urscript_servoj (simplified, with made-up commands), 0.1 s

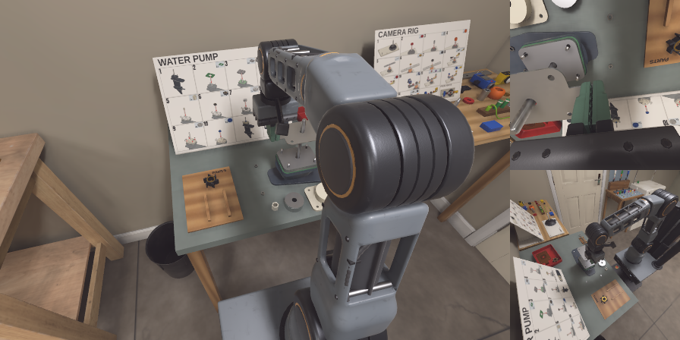R joints 2 8 98 0 73 -3, 473 -18 183, 0 -1 -100, -2 100 -1, 1. Torso joints 424. Base. Head -14 49. Camera 16 147 590, 64 -16 -75, -25 -97 0
servoj([0.0392, 0.1430, 1.7188, -0.0086, 1.2804, -0.0541])
rq_move(251)
set_torso([0.424])
set_base([0.000, 0.000, 0.0000])
set_head([-0.2493, 0.8484])

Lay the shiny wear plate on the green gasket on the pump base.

servoj([0.0374, 0.1678, 1.8031, -0.0116, 1.1711, -0.0494])
rq_move(254)
